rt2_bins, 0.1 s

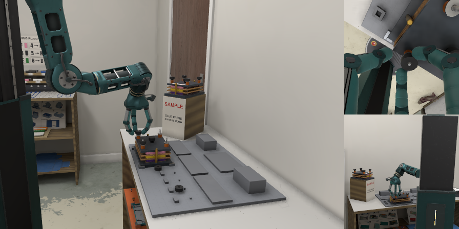R 260 286 100, 0 1 -100, 50 -86 -1, 33, tips 0 -24 153, 23 13 153, -20 12 153. Base. Camera 567 -718 425, -16 96 -24, 98 17 3

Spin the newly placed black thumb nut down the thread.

0 124 124 128 128 128 128 200 128 128 128 128 128 128 128 128 128 128 128 128
